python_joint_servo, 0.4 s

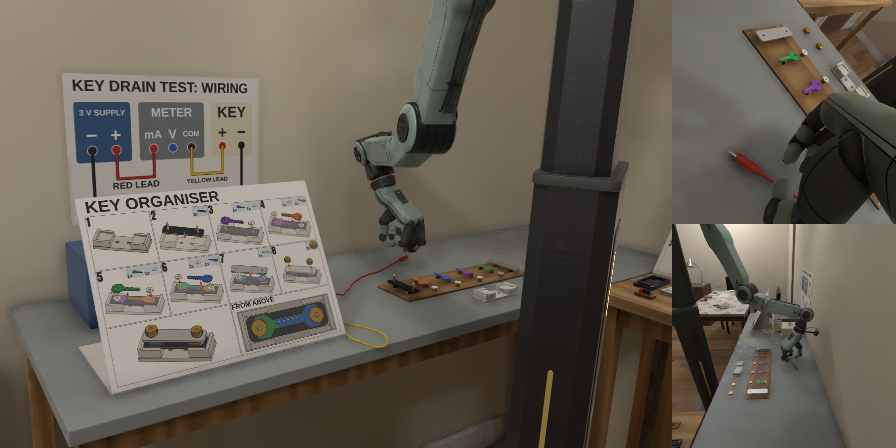R joints 48 18 64 -17 -103 139, 331 -376 837, 18 -2 -98, -98 12 -18, 9, tips 22 37 129, 24 76 130, 8 52 89, -13 49 80. Torso joints 828. Base. Camera -212 1064 1265, 43 -87 -23, -89 -45 3
arm.servo_j([0.834, 0.314, 1.122, -0.305, -1.790, 2.418])
arm.gripper.move(0.009)
arm.move_thumb(0.022, 0.037, 0.129)
arm.move_index(0.024, 0.076, 0.130)
arm.move_middle(0.008, 0.052, 0.089)
arm.move_ring(-0.013, 0.049, 0.080)
torso.move(0.828)
base.move(0.000, 0.000, 0.000)

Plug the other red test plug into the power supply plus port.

arm.servo_j([0.870, 0.386, 0.959, -0.314, -1.690, 2.413])
arm.move_thumb(0.022, 0.036, 0.129)
arm.move_middle(0.008, 0.052, 0.088)
